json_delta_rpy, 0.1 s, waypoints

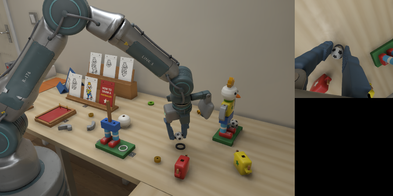R 619 -38 816, 16 21 -96, 97 -20 12, 31. Camera 258 -709 1329, 29 86 -43, 94 -33 -3

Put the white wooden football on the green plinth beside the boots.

{"arm": {"position": {"x": -116.4, "y": 30.7, "z": 40.0}, "rotation": {"roll": -1.0, "pitch": 0.5, "yaw": 24.0}, "grip": 0.25}}
